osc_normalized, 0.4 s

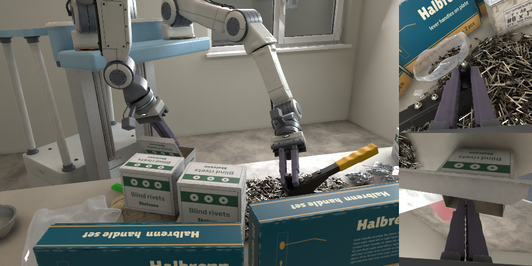R 544 -184 831, 17 45 -87, -97 -10 -24, 2. L 853 -133 784, 37 -84 -40, -92 -26 -31, 14. Camera 1057 -725 1144, -57 74 -36, 80 60 -5

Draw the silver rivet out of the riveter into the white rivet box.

[-0.001, 0.002, -0.080, 0.004, 0.003, 0.001, 0.51, 0.000, 0.000, 0.000, 0.000, 0.000, 0.000, 1.00]
